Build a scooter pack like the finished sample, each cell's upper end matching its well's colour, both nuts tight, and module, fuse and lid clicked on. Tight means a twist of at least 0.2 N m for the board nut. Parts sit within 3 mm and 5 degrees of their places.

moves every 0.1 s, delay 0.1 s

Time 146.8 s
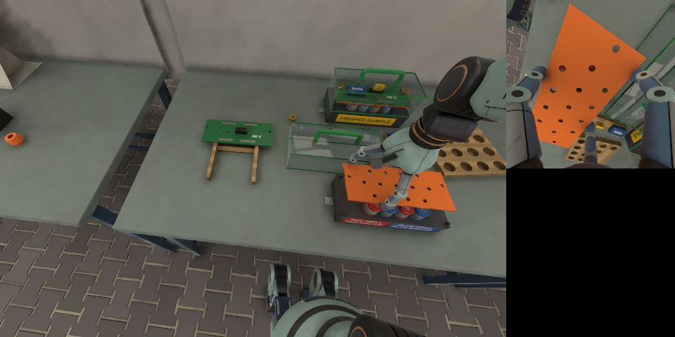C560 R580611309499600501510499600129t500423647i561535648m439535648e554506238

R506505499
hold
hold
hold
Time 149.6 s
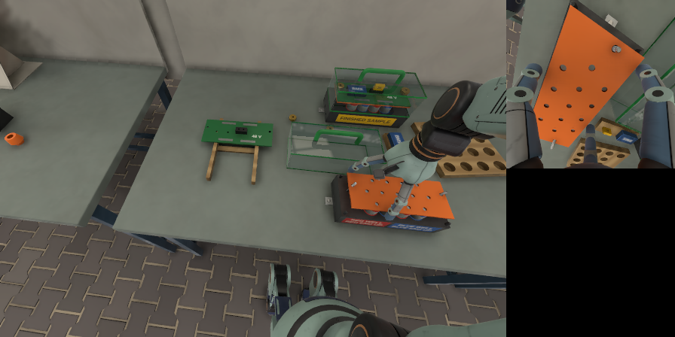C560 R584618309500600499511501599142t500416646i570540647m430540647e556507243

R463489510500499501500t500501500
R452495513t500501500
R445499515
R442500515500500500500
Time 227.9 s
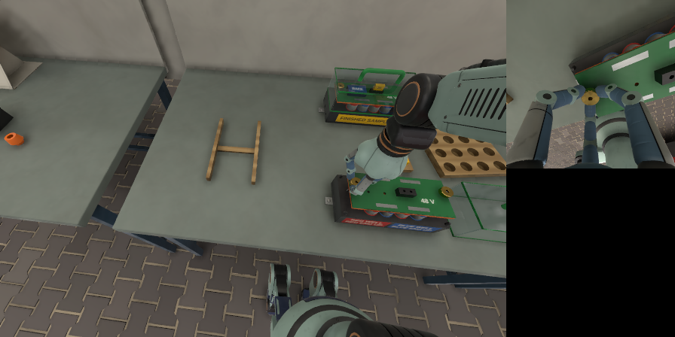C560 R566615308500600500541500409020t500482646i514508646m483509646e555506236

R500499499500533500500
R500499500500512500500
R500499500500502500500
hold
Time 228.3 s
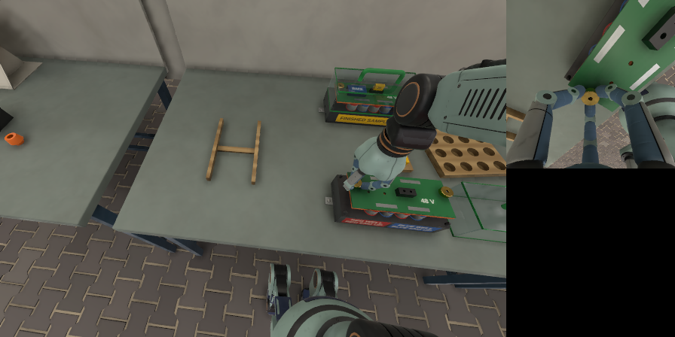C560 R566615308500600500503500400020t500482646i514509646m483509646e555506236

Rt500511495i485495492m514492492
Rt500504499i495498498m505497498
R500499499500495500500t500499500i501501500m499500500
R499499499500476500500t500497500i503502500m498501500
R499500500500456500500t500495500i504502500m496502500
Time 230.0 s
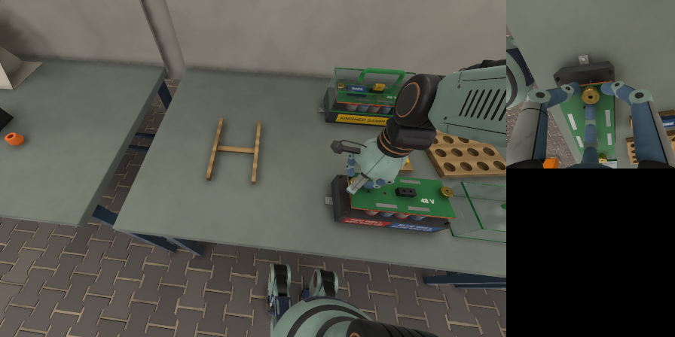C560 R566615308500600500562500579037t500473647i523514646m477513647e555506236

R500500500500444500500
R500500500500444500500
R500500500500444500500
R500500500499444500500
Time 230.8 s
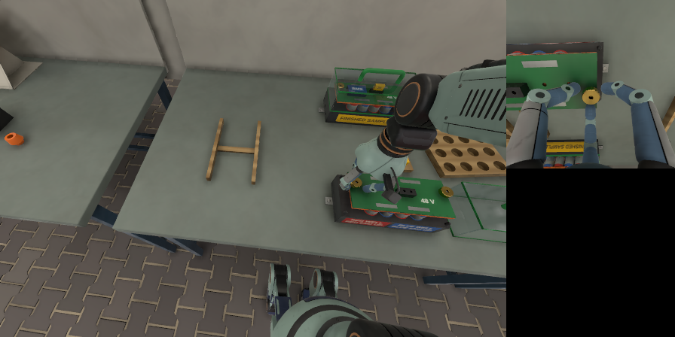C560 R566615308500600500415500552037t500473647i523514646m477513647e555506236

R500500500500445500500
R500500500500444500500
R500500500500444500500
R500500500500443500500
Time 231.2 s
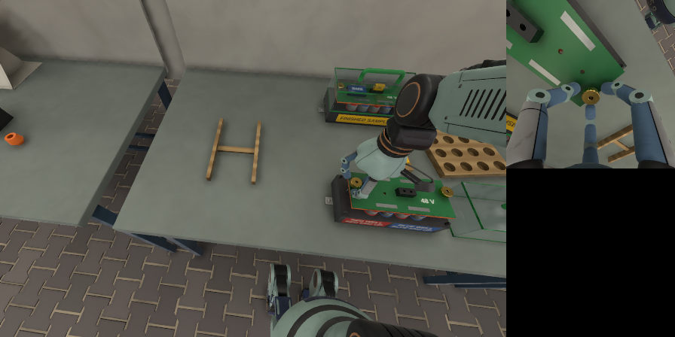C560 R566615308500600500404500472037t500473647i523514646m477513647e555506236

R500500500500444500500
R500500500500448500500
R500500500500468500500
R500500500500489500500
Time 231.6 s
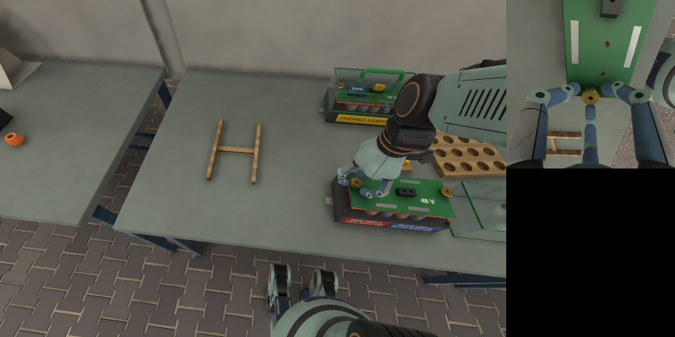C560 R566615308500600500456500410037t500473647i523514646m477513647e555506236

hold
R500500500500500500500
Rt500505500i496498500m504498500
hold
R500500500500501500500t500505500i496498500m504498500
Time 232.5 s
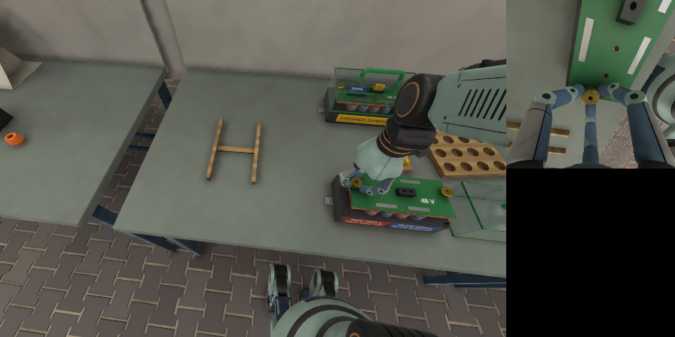C560 R566615308500600500464500407024t500481647i518510647m482510647e555506236

R500500500500501500500t500506497i494496497m508495496
R500500500500505500500t500511495i488493494m514491493
R500500500500524500500t500512494i487493492m515491492
R500500500500544500500t500511495m514491493
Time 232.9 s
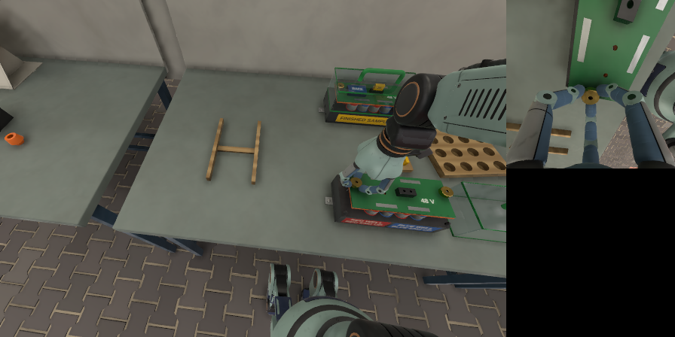C560 R566615308500600500460500408021t500482647i516509647m483510647e555506236

R500500500500553500500
R500499500500556500500t500512494i486492492m515489492
R500499500500556500500t500514494i484491491m516488491
R500499500500556500500t500515493i482490490m518487489
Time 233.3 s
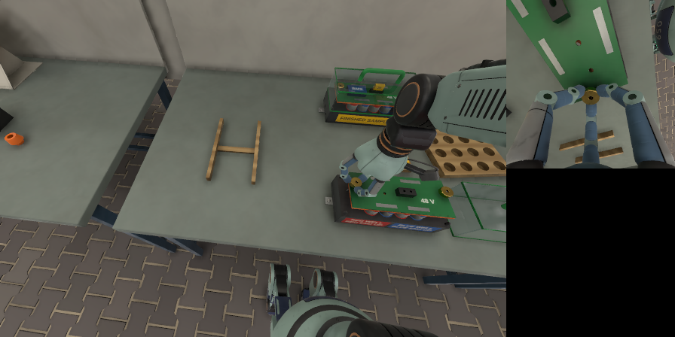C560 R566615308500600500409500459020t500482646i516509646m484510646e555506236

R500499500500556500500
R500500500500555500500m517487489
R500499500500556499500
R500499500500556499500
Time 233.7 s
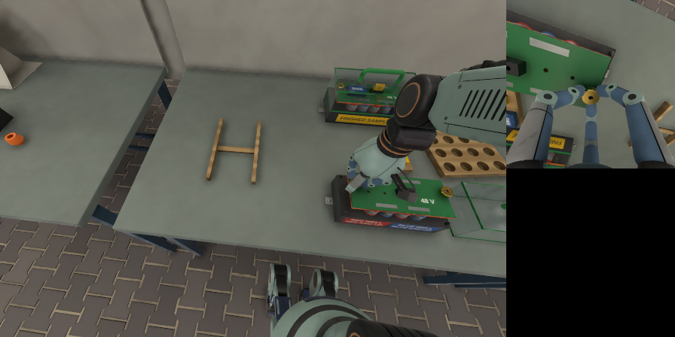C560 R566615308499600500408499540020t500482646i516509646m485510646e555506236

R501499500500555500500
R501499500500555500500
R500500500500556500500
R500499500501556500500
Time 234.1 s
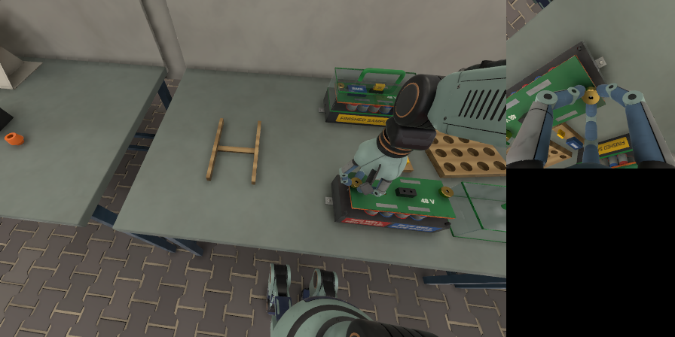C560 R566615308500600500468500595020t500483646i516509646m485510646e555506236

R500499500501555500500
R500499500500556500500
R501499500500556500500m516486490
R501499500500555500500
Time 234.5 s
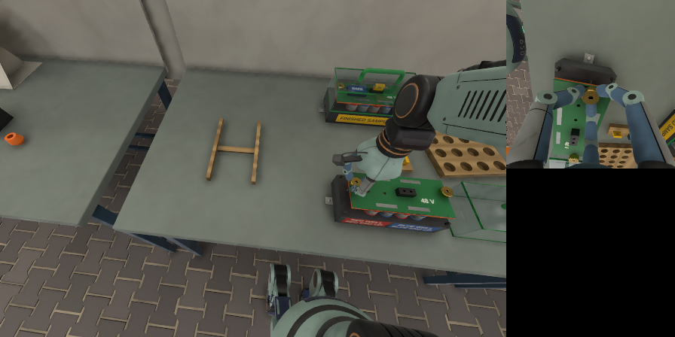C560 R566615308500600500550500587020t500482646i516509646m485510646e555506236

R500499500500555500500
R500500500500556499500
R500500500500556499500
R500499500501556500500
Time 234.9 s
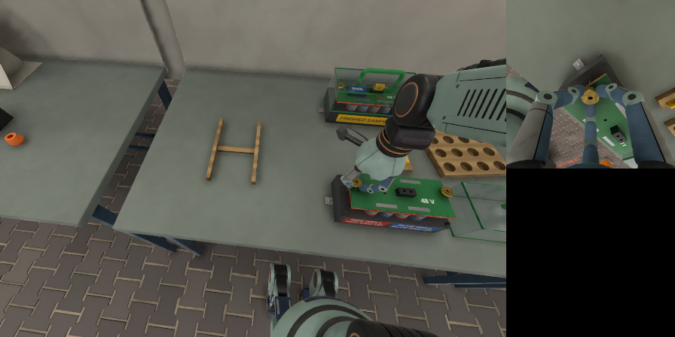C560 R566615308500600500598500521020t500482646i515509646m484509646e555506236

R501499499501556500500
R500500499500556500500
R500500500500555500500
R500499500500555499500
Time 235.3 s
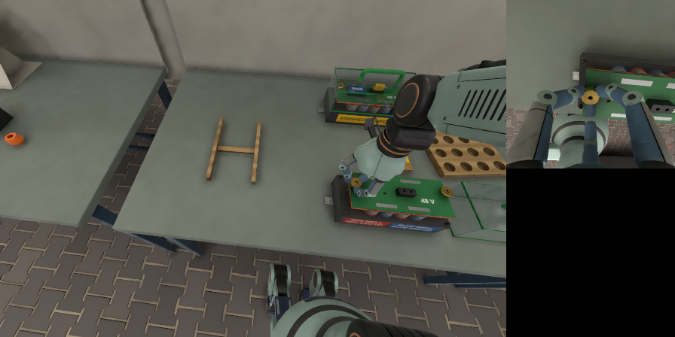C560 R566615308500600500581500442020t500482647i515509646m484509646e555506236

R500499500500556499500
R500500500500552500500
R500499500500533500500
hold
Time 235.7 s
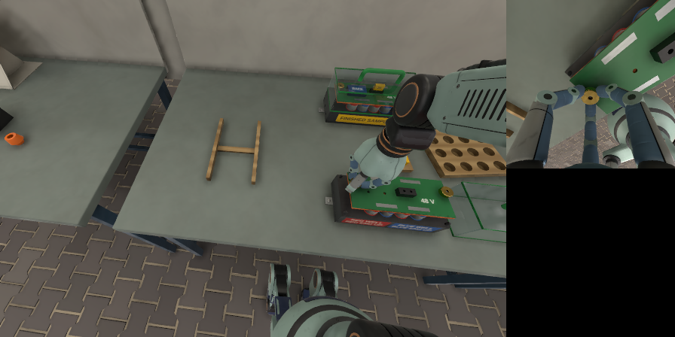C560 R566615308500600500513500401020t500482647i515509646m484509646e555506236

Rt500513494i486491492m514488492
Rt500511495i489492494m511490493
hold
Rm512490493
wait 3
Rt500506498i494496497m506495497
R500499500500496500500t500499500i499500500m501500500
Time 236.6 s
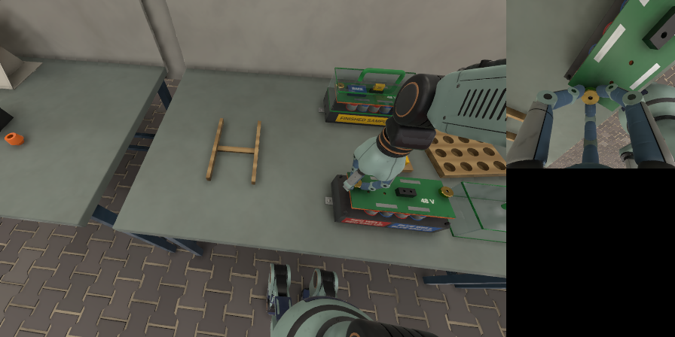C560 R566615308500600500503500400020t500482647i515509646m483509647e555506236

R500499500500476500500t500498500i502501500m498501500
R500499500500455500500t500496500i504502500m497502500
R500500500500446500500t500493499i507503499m494504499
R500500500500445500500i506503500m495503500
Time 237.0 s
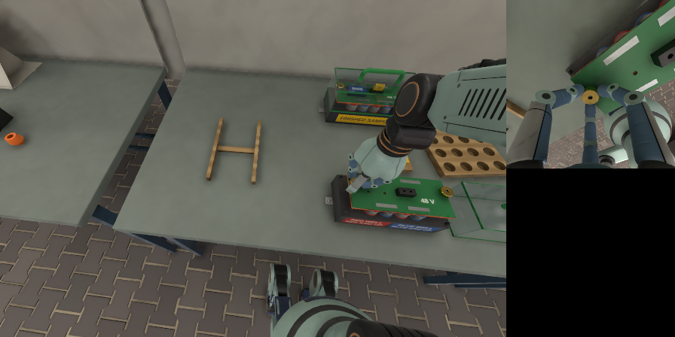C560 R566615308500600500538500407026t500479647i517511647m481510647e555506236

R500500500500445500500t500496500i504502500m497502500
R500500500500444500500t500499500
R500500500499444500500
R500500500499444500500
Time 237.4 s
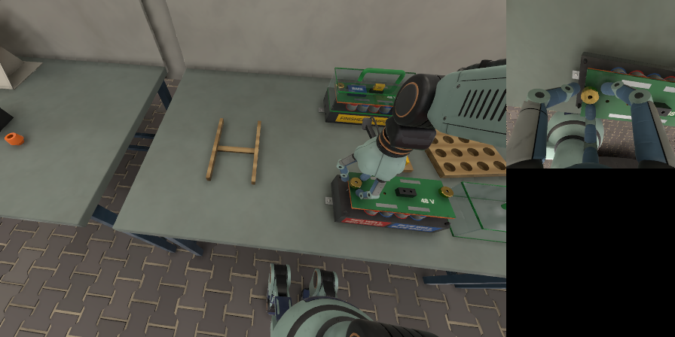C560 R566615308501600500594499466037t500473646i523514646m477513647e555506236

R500500500500444501500
R500500500500444501500
R500500500500444500500
R500500500500444500500
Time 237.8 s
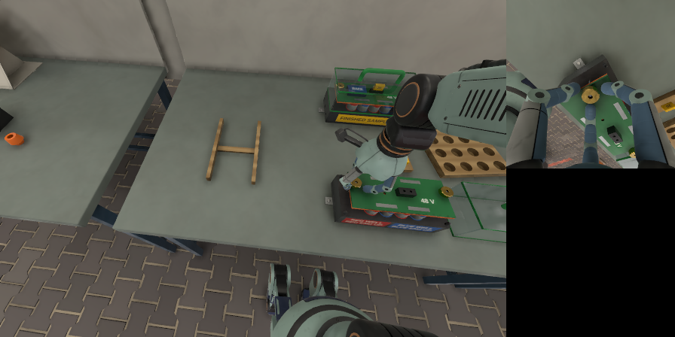C560 R566615308500600500588500547037t500473646i523514646m477513647e555506236

R500500500500444500500
R500500500499444500500
R500500500499445500500
R500500500500444500500
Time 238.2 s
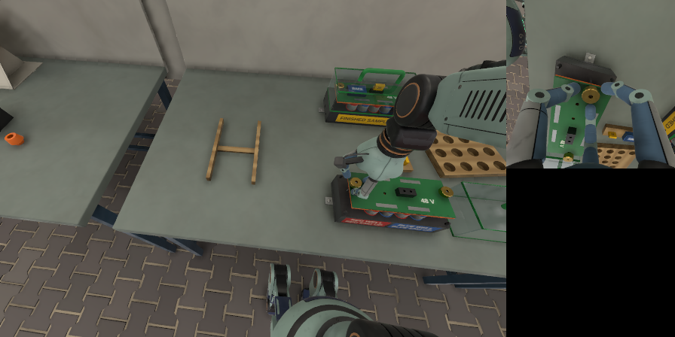C560 R566615308500600500524500597037t500473646i523514646m477513647e555506236

R500500500500445500500
R500500500500444500500
R500500500500444500500
R500500500500444500500
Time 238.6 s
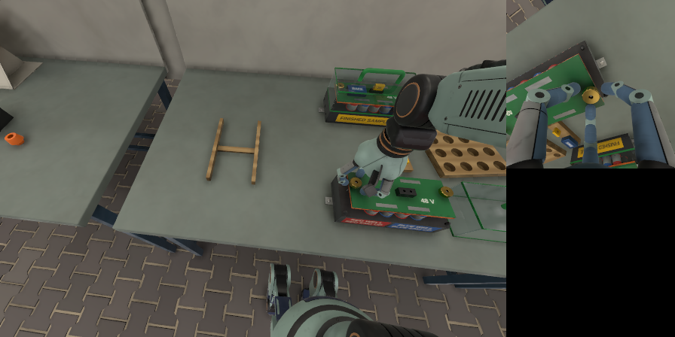C560 R566615308500600501443499582037t500473646i523514646m477513647e555506236

R500500500499444500500
R500500500499444500500
R500500500500444500500
R500500500500444500500
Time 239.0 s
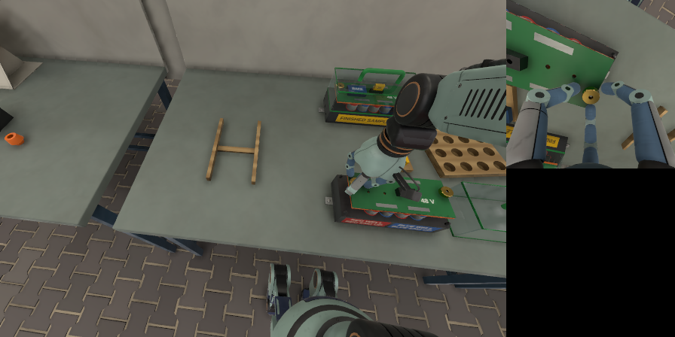C560 R566615308500600500401500512037t500473646i523514646m477513647e555506236

R500500500500444500500
R500500500500444500500
R500500500500444500500
R500500500500448500500
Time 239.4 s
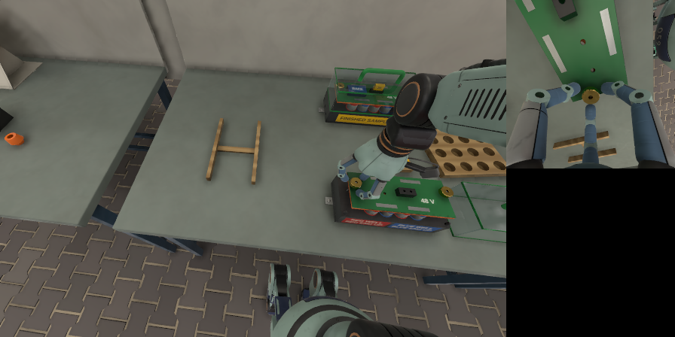C560 R566615308500600500424500435037t500473646i523514646m477513647e555506236

R500500500500468500500
R500500500500488500500
hold
hold
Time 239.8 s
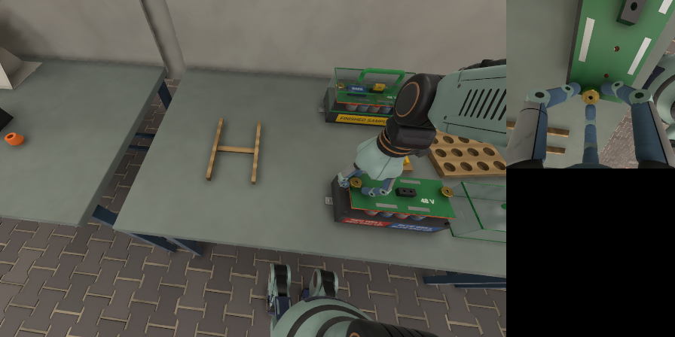C560 R566615308500600500466500406037t500473646i523514646m477513647e555506236

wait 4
R500501500
hold
hold
hold
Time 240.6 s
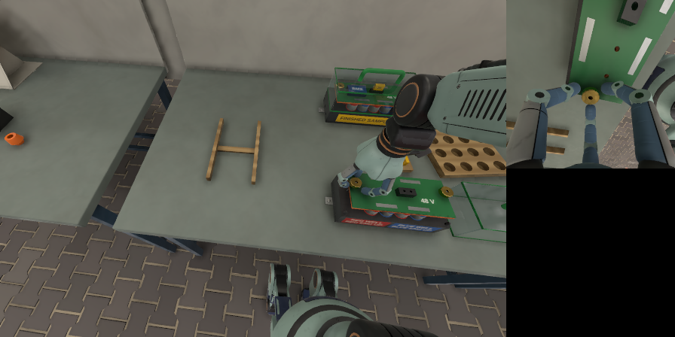C560 R566615308500600500465500406037t500473646i523514646m477513647e555506236

Rt500504500i496497500m504498500
R500500500500501500500
Rt500504500m505497500
R500500500500501500500t500504500i496498500m505497500
R500500500500502500500t500504500i496498500m505497500
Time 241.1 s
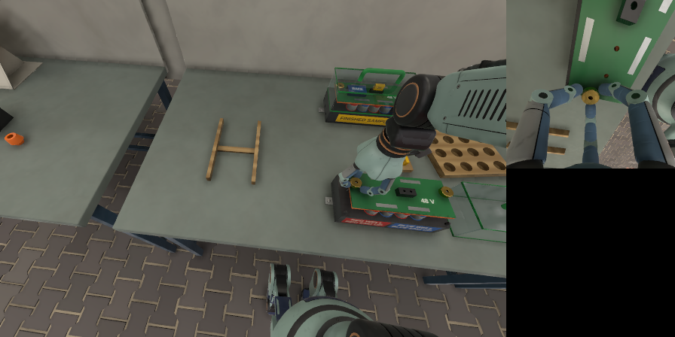C560 R566615308500600500464500407028t500478646i519511646m481511647e555506236

Rt500504500i496498500m505497500
R500500500500501500500t500499500i496498500m500500499
R500500500500505500500t500503499i496498498m505497497
R500500500500524500500t500509496i489494494m513493493
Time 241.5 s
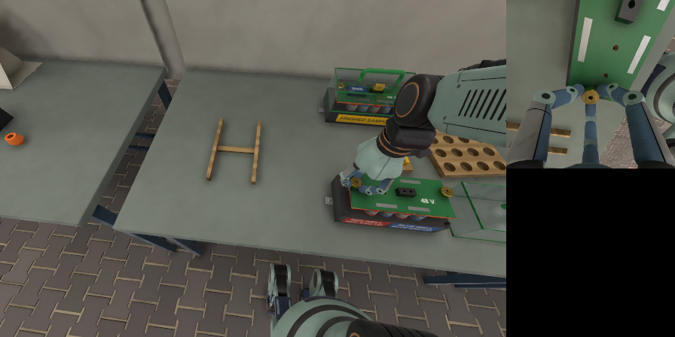C560 R566615308500600500462500408024t500479647i517510647m483510647e555506236

R500500500500544500500t500511495i487493492m515491492
R500500500500553500500i487494493
R500499500500556500500t500511495i485494492m515490491
R500499500500556500500t500512494i483493491m517488490
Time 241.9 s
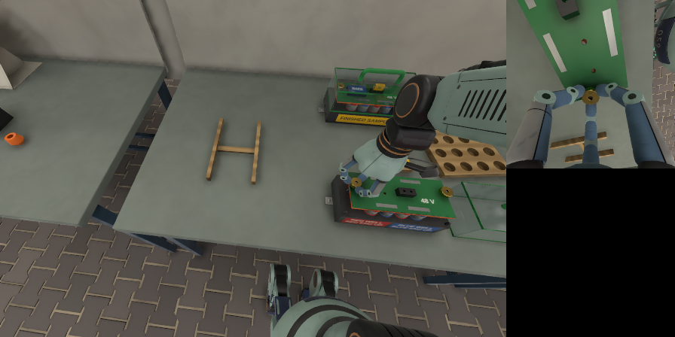C560 R566615308500600500414500449020t500482646i516508646m485510646e555506236

R501499500500556500500t500514494i481492490m519487489
R501499500500555500500
R500499500500556500500t500513494
R500499500500556499500
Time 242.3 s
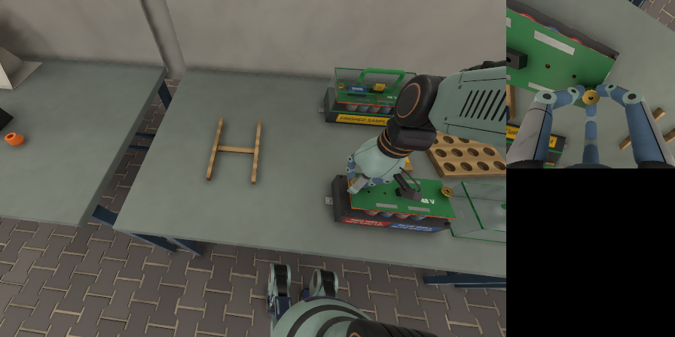C560 R566615308499600500405499530020t500482646i516508646m485510646e555506236

R500499500500556499500
R500499500500555500500
R501500500500556500500
R501500500500556500500i481493490m518486489
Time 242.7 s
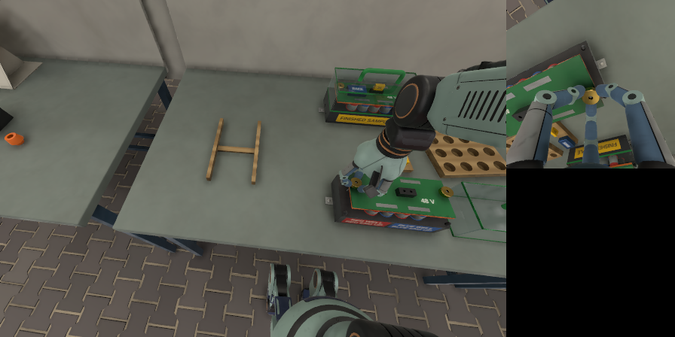C560 R566615308500600500458500591020t500482646i516508646m485510646e555506236

R501499500500556500500
R501499500501555500500
R501500500501555500500
R501499500500556500500i480494490m517486489
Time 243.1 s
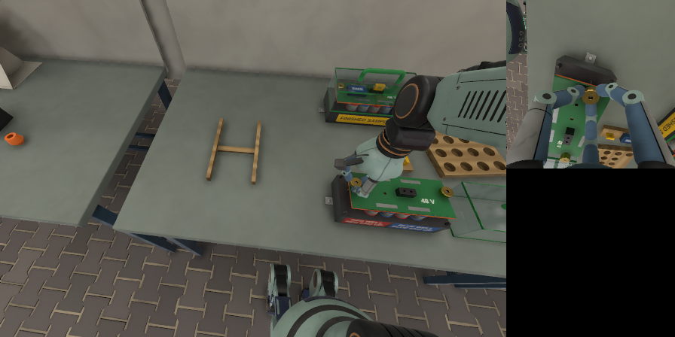C560 R566615308500600501539499592020t500482646i516508646m485509646e555506236

R501499500500557500500
R501500500500555500500
R500499499500556500500
R500499499500556500500
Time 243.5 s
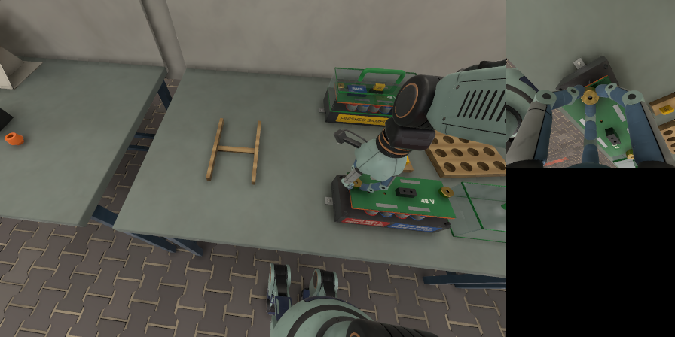C560 R566615308500600500595500532020t500482646i516508646m484509646e555506236

R500500499500556500500
R500500499500555500500
R500499500500556499500
R500499500500556499500
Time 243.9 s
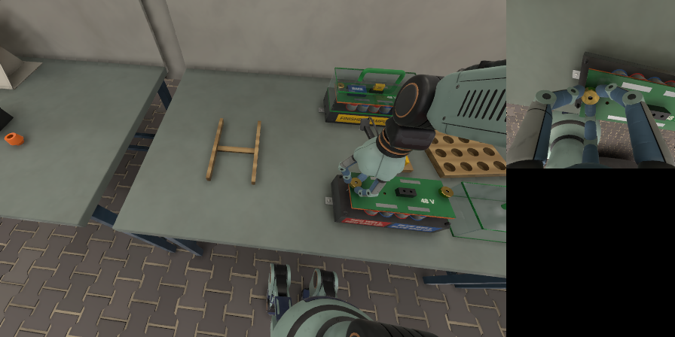C560 R566615308500600500587500451020t500482646i515508646m484509647e555506236

R500500499500556500500
R500500499500555500500
R500499500500552500500
R500499500500532500500
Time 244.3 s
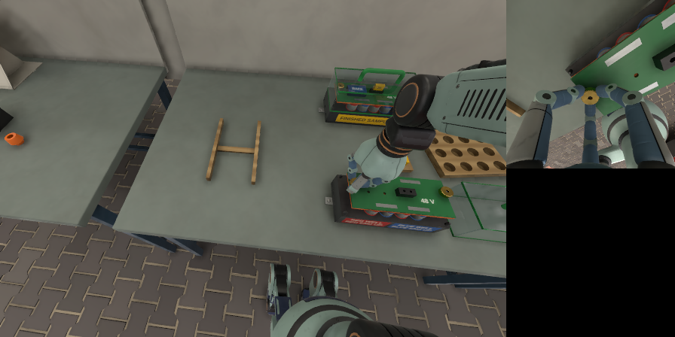C560 R566615308500600499523499403020t500482646i515509646m484508647e555506237

R500499500500512500500
Rt500511495i484496492m516489491
Rt500509496i487497494m513491493
Rm514490492
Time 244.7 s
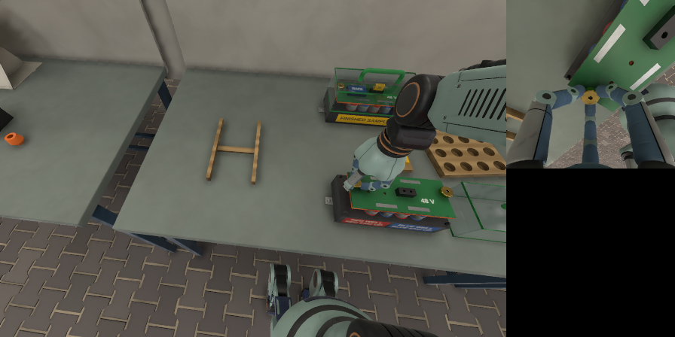C560 R566615308499600499503499400020t500482646i515509646m484509647e555506237

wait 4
Rt500505498i493498497m507495496
R499499500500496499500t500501500i499500500m501500500
R499499500500476500500t500498500i502501500m498501500
R499499500500455500500t500496500i503502500m497502500
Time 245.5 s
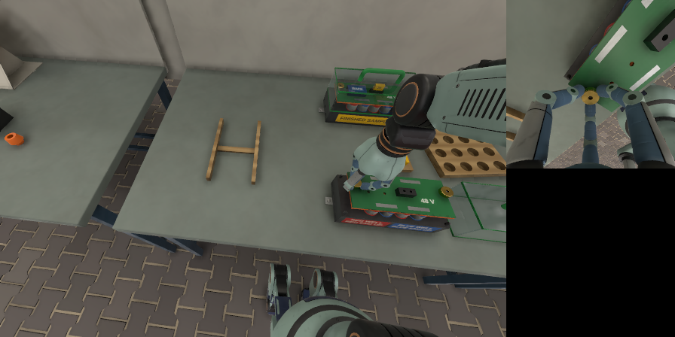C560 R566615308500600499511499401023t500481647i516510647m483509647e555506237

R500500500500446500500t500493499i506503499m493504499
R500500500500444500500t500494500i506503500
R500500500500445500500t500497500m497502499
R500500500500444500500m500501500
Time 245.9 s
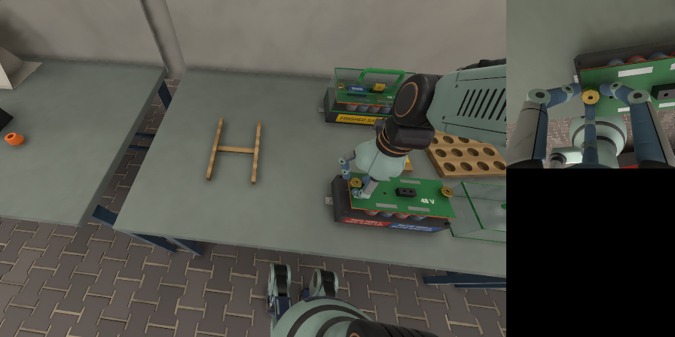C560 R566615308501600500578499438036t500474646i522513646m477513646e555506236

R500500500500444501500
R500500500499445501500
R500500500500445500500
R500500500500443500500
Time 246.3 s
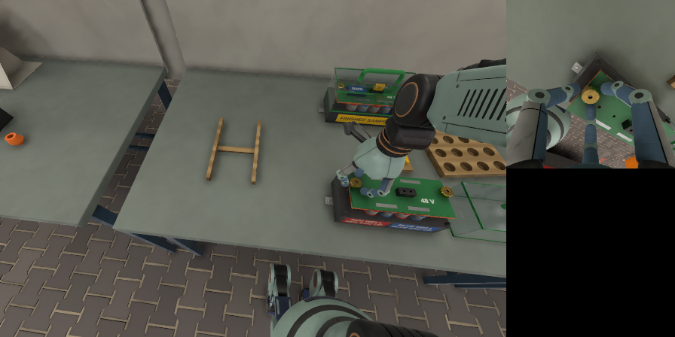C560 R566615308500600500599500517037t500474646i523513646m477513646e555506236

R500500500500444500500
R500500500500445500500
R500500500500444500500
R500500500499444500500
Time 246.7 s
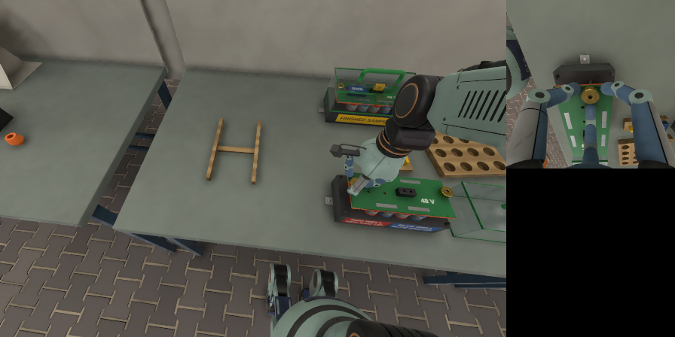C560 R566615308500600501553499585037t500474646i523513646m477513646e555506236

R500500500499444500500
R500500500500444500500
R500500500500445501500
R500500500500445500500
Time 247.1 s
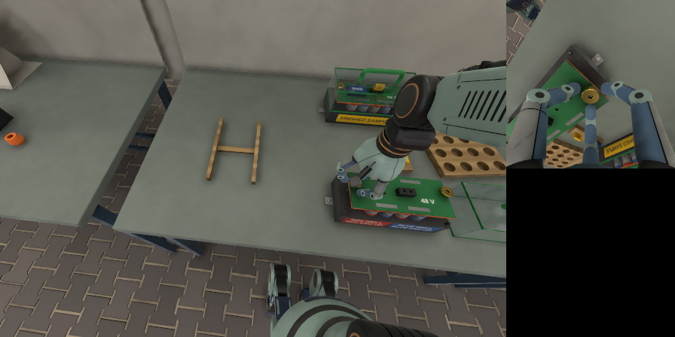C560 R566615308500600501472499596037t500474646i523513646m477513646e555506236

R500500500500444500500
R500500500500444500500
R500500500500444500500
R500500500500444500500
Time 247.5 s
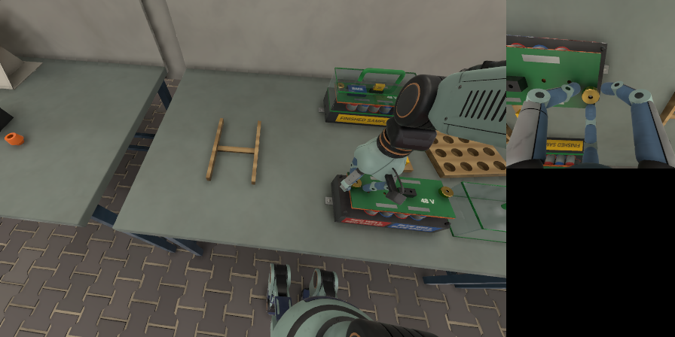C560 R566615308499600501410499543037t500474646i523513646m477513646e555506236

R500500500499444500500
R501500500500445500500
R500500500500444500500
R500500500500444500500
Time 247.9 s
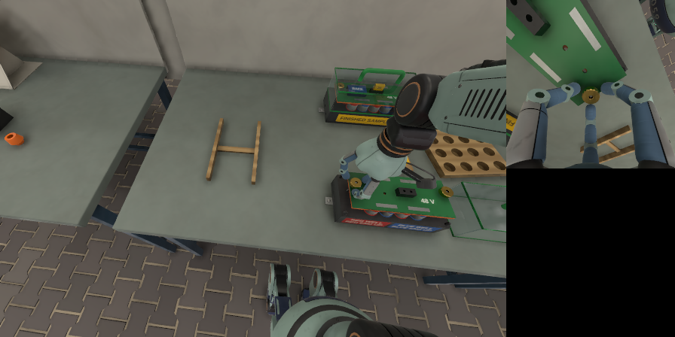C560 R566615308499600500408499462037t500474646i523513646m477513646e555506236

R500500500500445500500
R500500500500448500500
R500500500500468500500
R500500500500488500500
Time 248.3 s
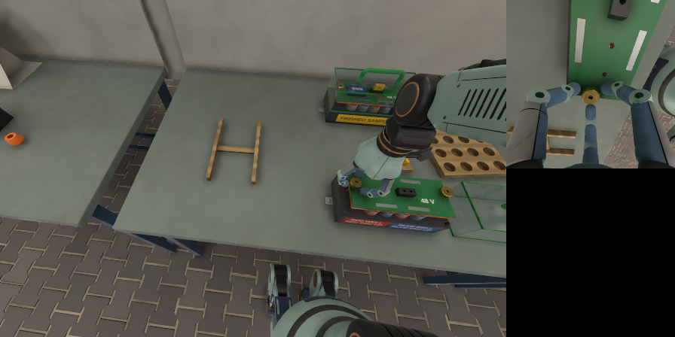C560 R566615308500600500460500408037t500474646i523513646m477513646e555506236

hold
hold
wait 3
R500501500
hold
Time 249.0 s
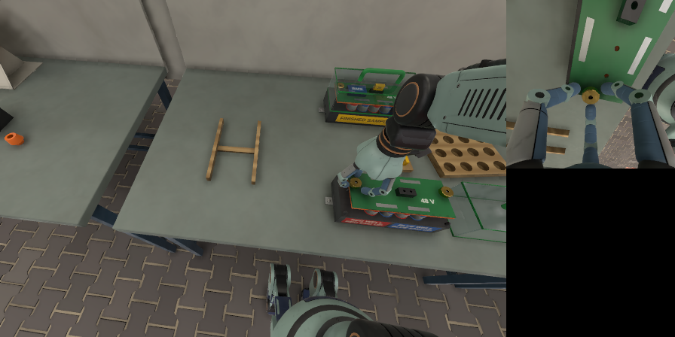C560 R566615308500600500465500406037t500474646i523513646m477513646e555506236

hold
hold
R500500500500501500500t500504500i496498500m504498500
hold
R500500500500501500500t500504500i496498500m504497500
